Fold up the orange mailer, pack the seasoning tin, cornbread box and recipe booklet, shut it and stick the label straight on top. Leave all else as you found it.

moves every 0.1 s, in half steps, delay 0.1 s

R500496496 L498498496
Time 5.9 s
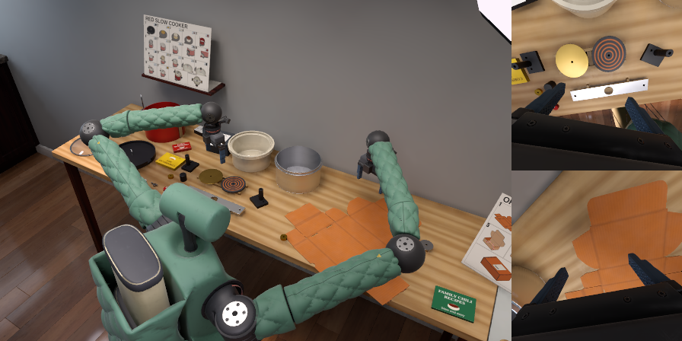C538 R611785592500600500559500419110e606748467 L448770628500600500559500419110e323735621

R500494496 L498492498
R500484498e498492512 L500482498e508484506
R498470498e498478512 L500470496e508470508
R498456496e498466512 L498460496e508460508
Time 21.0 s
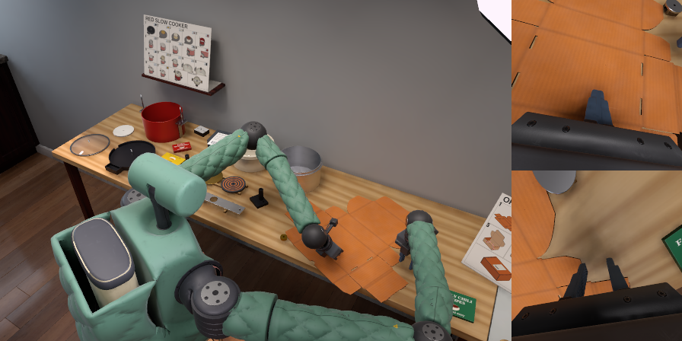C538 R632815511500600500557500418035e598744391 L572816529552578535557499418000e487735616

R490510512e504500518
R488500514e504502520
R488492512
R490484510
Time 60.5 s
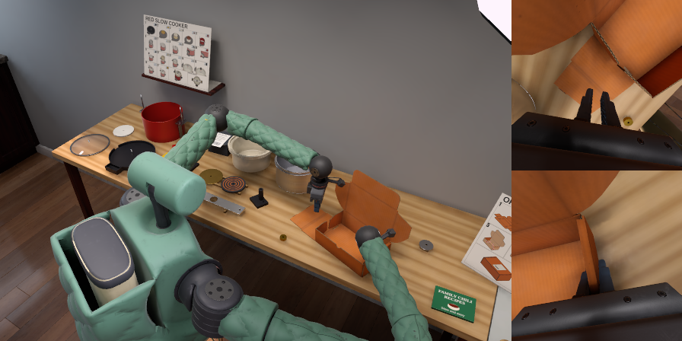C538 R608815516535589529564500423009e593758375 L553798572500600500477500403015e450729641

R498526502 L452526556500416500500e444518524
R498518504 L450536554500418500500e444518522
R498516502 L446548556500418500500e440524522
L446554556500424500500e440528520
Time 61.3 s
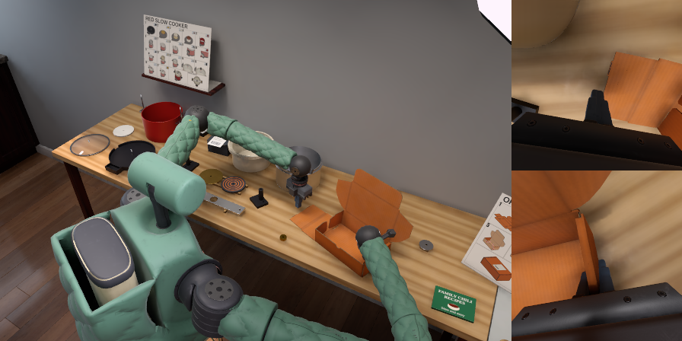C538 R607816516534590528564500423009e593759375 L537812590500600499564499423000e427735649

R498514502
R498508504
R498506504
R498512504
R498520502e500510504
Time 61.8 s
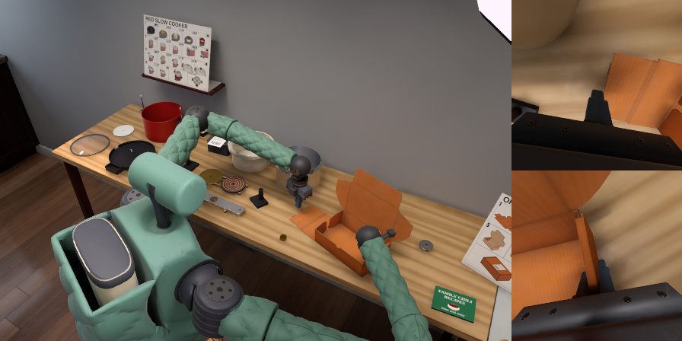C538 R607816516534590528564500423009e593759375 L537812591500600500564500423000e427735649

R498528502e500512506
R498534502e500516508
R498540502
R498544502
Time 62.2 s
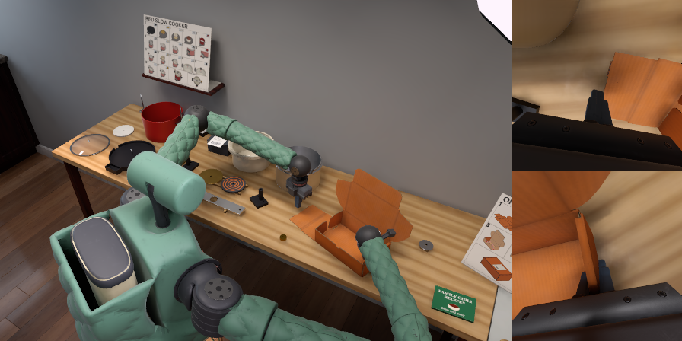C538 R607816516534590528564500423009e593758375 L537812590500600500564500423000e427734649

hold
L500498500
R500528504
R500514504
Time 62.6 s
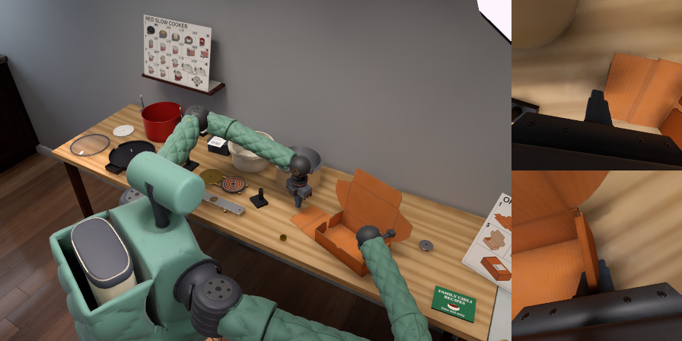C538 R607816516533591527564500423009e593758375 L537812590500600500564500423000e427735649

R500512504
hold
hold
hold
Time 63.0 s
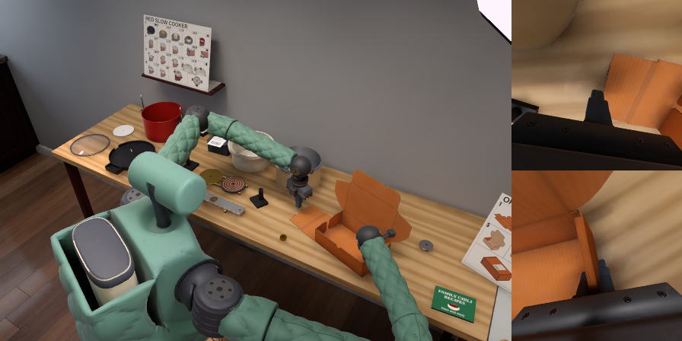C538 R607816516533591527564500423009e593758375 L537812590500600500564500423000e427734649

L496514500502498500500
L498530500
L500532496
L502522494
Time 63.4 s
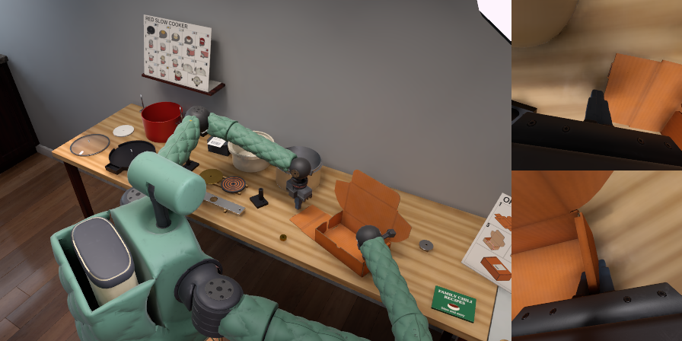C538 R607816516533591527564500423009e593758375 L537816590500600501564501423000e428737649

L506510490
L510500488
L508494490
R500512504 L504486490
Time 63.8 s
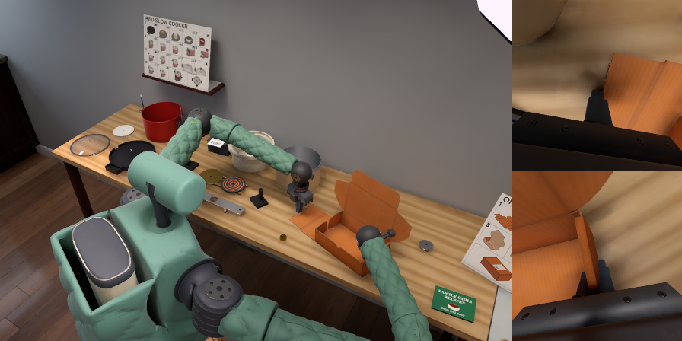C538 R607816516533591527564500423009e593758375 L538818589499600501564501424000e430737648

L506474490
L508464488
L510460484
L512460480
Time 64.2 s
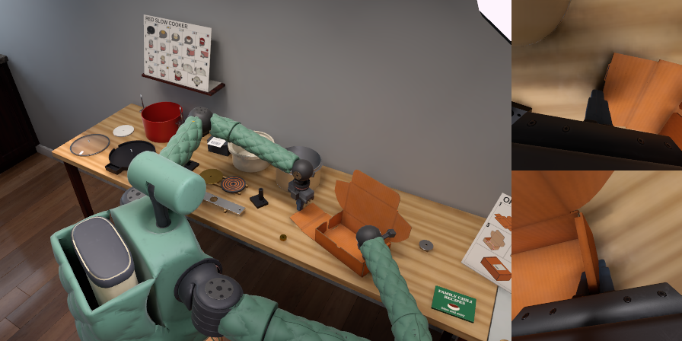C538 R607816516533590527564500423009e593758375 L539814589499600501565502424000e431735648

L516462476e522484492
L520468472492502494500
L522476468468502474500
L522486468442500452500
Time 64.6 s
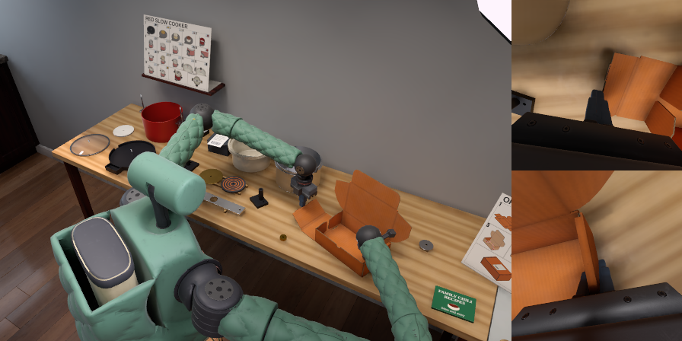C538 R607816516533590527564500423009e593759375 L541805585500600500564500423000e433731647

Re500512504 L522506468434500444500e398602527
L526516468442500450500e422596514
L524524470460500466500
L518522478478500480520
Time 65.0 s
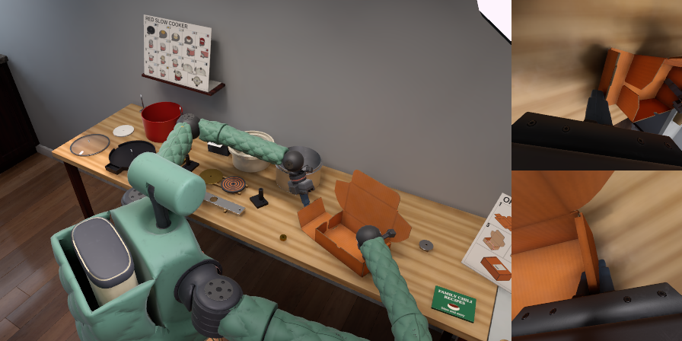C538 R607816516533590527564500423009e593758375 L547806578532586461555449434000e415748652

L514494478494500494500
L516464476502500502540
L524454470504500502527
R500512502 L528462464500500498530
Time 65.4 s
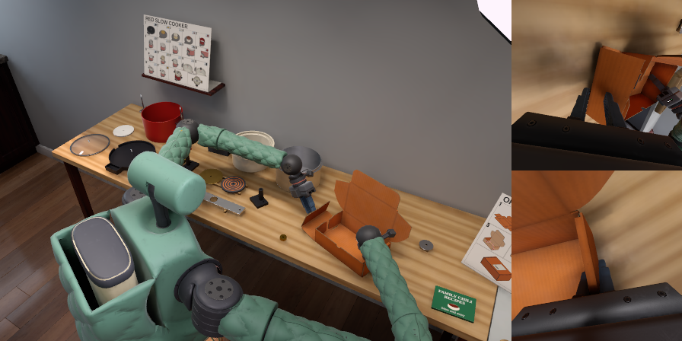C538 R607816516533590527564500423009e593758375 L551805574538580454551440438038e415752651

L532478460494500494500e542502492
L530494462490500492500
L516500476
hold
